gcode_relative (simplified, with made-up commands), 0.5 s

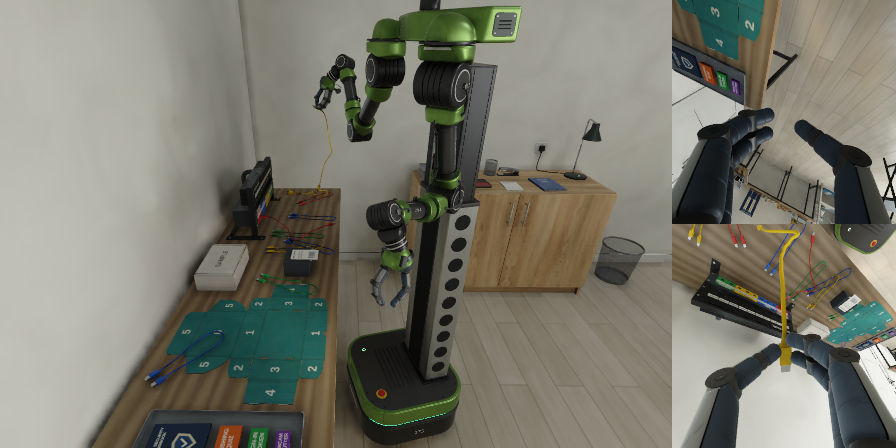R 244 -702 1373, 46 21 -86, -41 91 0, 6, tips 0 -11 145, 12 11 146, -12 13 147. L 281 427 1051, 33 34 -88, -94 6 -33, 22, tips 0 20 146, 12 -19 147, -12 -19 147. Base. Camera 598 1172 1706, -20 -86 -46, -97 23 -1

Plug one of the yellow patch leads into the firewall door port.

T1 G91 G1 X0.3 Y0.7 Z-1.0 A0.0 B0.0 C0.0 S0.0
T2 G91 G1 X0.0 Y0.0 Z0.0 A0.0 B0.0 C0.0 S21.8
